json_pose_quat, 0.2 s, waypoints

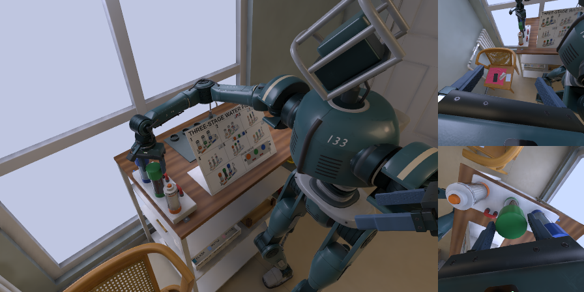R 493 -407 178, 0 1 -100, 76 -65 0, 69. L 261 248 515, 42 -68 -60, -90 -22 -38, 110. Base. Camera 602 356 882, -36 -68 -64, -87 50 -4
{"right": {"position": [0.493, -0.407, 0.178], "rotation": [0.003, -0.908, -0.419, -0.001], "gripper": 0.069}, "left": {"position": [0.261, 0.248, 0.515], "rotation": [0.116, 0.649, -0.615, 0.433], "gripper": 0.110}, "base": [0.000, 0.000, 0.000]}

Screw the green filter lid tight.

{"right": {"position": [0.493, -0.408, 0.178], "rotation": [0.003, -0.780, -0.626, 0.000]}}
